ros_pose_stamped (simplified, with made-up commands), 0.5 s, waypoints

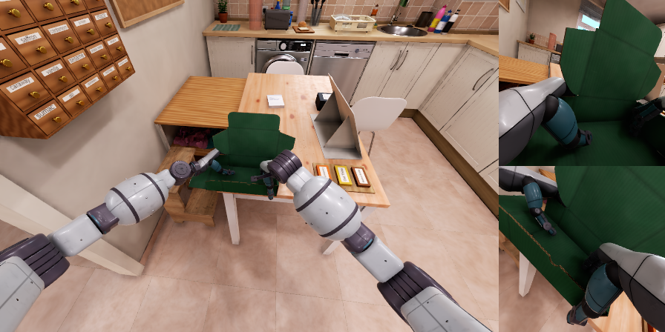R 688 -40 766, -5 -4 -100, 97 22 -6, 100, tips 21 -1 153, 29 119 155, 5 119 154. L 789 129 770, 13 -79 -59, -97 4 -26, 54, tips 22 -23 153, 29 -91 155, 5 -105 154. Base. Head 4 48. Camera 199 5 1425, 67 5 -74, 7 -100 0
right_pose: {position: {x: 0.6880, y: -0.0402, z: 0.7661}, orientation: {x: -0.623, y: -0.782, z: 0.035, w: 0.007}}
right_gripper: {position: 0.0998}
right_thumb: {thumb_x: 0.0212, thumb_y: -0.0014, thumb_z: 0.1534}
right_index: {index_x: 0.0293, index_y: 0.1186, index_z: 0.1546}
right_middle: {middle_x: 0.0049, middle_y: 0.1191, middle_z: 0.1539}
left_pose: {position: {x: 0.7894, y: 0.1285, z: 0.7697}, orientation: {x: 0.577, y: -0.681, z: 0.386, w: 0.232}}
left_gripper: {position: 0.0542}
left_thumb: {thumb_x: 0.0220, thumb_y: -0.0230, thumb_z: 0.1534}
left_index: {index_x: 0.0293, index_y: -0.0906, index_z: 0.1548}
left_middle: {middle_x: 0.0054, middle_y: -0.1045, middle_z: 0.1543}
base: {forward: 0.0000, left: 0.0000, turn_left: 0.000}
head: {pan: 0.071, tilt: 0.837}

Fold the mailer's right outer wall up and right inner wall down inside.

right_pose: {position: {x: 0.6874, y: -0.0395, z: 0.7592}, orientation: {x: -0.621, y: -0.782, z: 0.043, w: 0.015}}
right_gripper: {position: 0.1027}
right_thumb: {thumb_x: 0.0211, thumb_y: -0.0041, thumb_z: 0.1533}
right_index: {index_x: 0.0298, index_y: 0.1188, index_z: 0.1546}
right_middle: {middle_x: 0.0053, middle_y: 0.1188, middle_z: 0.1543}
left_pose: {position: {x: 0.7876, y: 0.1434, z: 0.7819}, orientation: {x: 0.575, y: -0.686, z: 0.385, w: 0.226}}
left_gripper: {position: 0.0439}
left_thumb: {thumb_x: 0.0216, thumb_y: -0.0278, thumb_z: 0.1534}
left_index: {index_x: 0.0294, index_y: -0.0905, index_z: 0.1549}
left_middle: {middle_x: 0.0054, middle_y: -0.0914, middle_z: 0.1543}
base: {forward: -0.0001, left: 0.0000, turn_left: 0.000}
head: {pan: 0.073, tilt: 0.836}
